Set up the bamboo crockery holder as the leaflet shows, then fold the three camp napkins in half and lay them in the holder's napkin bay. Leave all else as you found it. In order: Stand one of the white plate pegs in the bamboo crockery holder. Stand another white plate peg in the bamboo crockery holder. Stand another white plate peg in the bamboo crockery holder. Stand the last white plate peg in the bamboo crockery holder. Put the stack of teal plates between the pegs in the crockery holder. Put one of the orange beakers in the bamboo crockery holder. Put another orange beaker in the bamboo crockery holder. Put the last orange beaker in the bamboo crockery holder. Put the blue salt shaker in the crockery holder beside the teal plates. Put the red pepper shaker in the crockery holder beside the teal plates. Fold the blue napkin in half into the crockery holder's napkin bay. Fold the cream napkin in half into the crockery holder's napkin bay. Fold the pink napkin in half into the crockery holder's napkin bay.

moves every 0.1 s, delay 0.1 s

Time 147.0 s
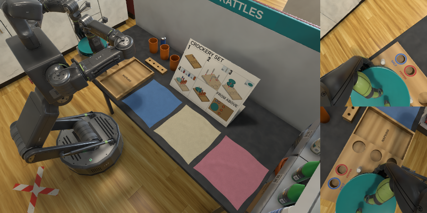C554 R406706508469577556550563441066t515506625i521588625m503587625r487589622l473588609e462656447 L390707529551576459550436442067t515494625i521412625m504412625r487412621l472410609e309667558

R500504499 L500504498
R500504499 L500504498
R500504499m500499500 L500504498
R499504499 L500504498m500501500
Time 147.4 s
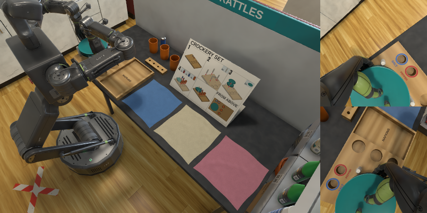C554 R406709508469577556550563441066t515506625i521588625m504587625r487589622l473587610e462657447 L390709529551576459550436442067t515494625i521412625m503412625r487412621l472410609e309668558

R499505499l499502499 L500504498i500502500l501500500
R499505499 L500504498
R500504499m500499500 L500504498m501501500l501501501
R500504499m501500500l499502499 L500504498l500501500
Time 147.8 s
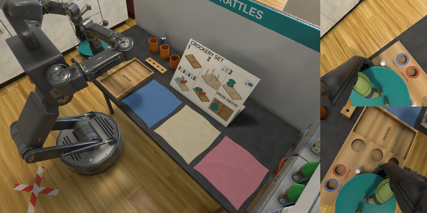C554 R406711508469577556550563441066t515506625i521588625m504587625r487589622l473587610e462658447 L390712529551576459550436442067t515494625i521412625m504412625r487412621l473410609e308669558

R500504499l499503499 L500504498
R499503499l499503498 L500503498
Rm500499500l499503498 L500501498l499499500
Rl498504498 Ll499498499
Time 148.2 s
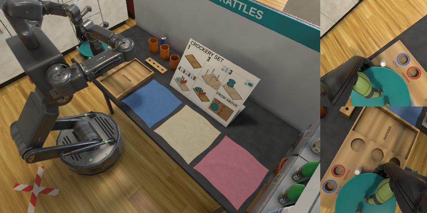C554 R406713508469577556550563441067t515506625i521588625m505588626r487589622l473589609e462659447 L390714528550576459550436442066t515494625i521413625m504413625r488413622l473412609e308670558

Rl498504498
R500499499m499498500l498505498 Ll499498499
Rl498505497 Lr500501500
Ri500498501l498506497 L501499499l498496499
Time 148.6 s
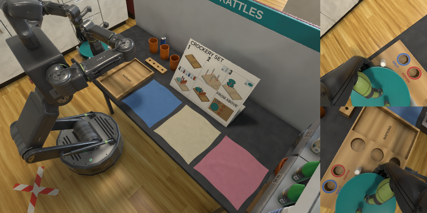C554 R406714508469577556550563441067t515506625i521589625m504589626r487589622l473590609e462659447 L390714528551576459550436442066t515494625i521413625m504413625r488413622l473411609e308670558

R499499499l499502499 L500500499r500500501l498495498
R499500499m500497499l500499500 Ll499497499
R500502499i500498500r501499500 L500501498r500501500l501500500
R500502499 L500502498m499500500l501501500
